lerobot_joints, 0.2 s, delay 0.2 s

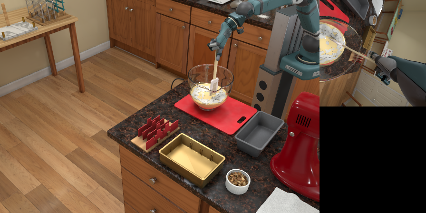R joints 95 27 71 28 -78, -34 -717 1242, -64 -52 -57, 72 -65 -21, 0, tips 66 95 79, 22 46 58, 5 45 53. Torso joints 642. Base. Camera 968 -1634 1915, -66 45 -60, 55 83 1
{"j1.pos": 95.1, "j2.pos": 27.3, "j3.pos": 70.6, "j4.pos": 27.8, "j5.pos": -77.8, "grip.pos": 0, "thumb_x.pos": 65.9, "thumb_y.pos": 94.8, "thumb_z.pos": 79.4, "index_x.pos": 22.4, "index_y.pos": 45.9, "index_z.pos": 58.4, "middle_x.pos": 5.1, "middle_y.pos": 44.8, "middle_z.pos": 53.4, "t1.pos": 641.5, "forward.pos": 0.0, "left.pos": 0.0, "turn_left.pos": 0.0}

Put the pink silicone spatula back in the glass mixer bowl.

{"j1.pos": 95.9, "j2.pos": 28.0, "j3.pos": 68.7, "j4.pos": 28.6, "j5.pos": -80.0, "grip.pos": 0, "thumb_x.pos": 64.5, "thumb_y.pos": 95.4, "thumb_z.pos": 79.8, "index_x.pos": 23.5, "index_y.pos": 47.3, "index_z.pos": 55.6, "middle_x.pos": 5.0, "middle_y.pos": 46.7, "middle_z.pos": 52.3, "t1.pos": 641.5, "forward.pos": -0.1, "left.pos": 0.0, "turn_left.pos": 0.0}
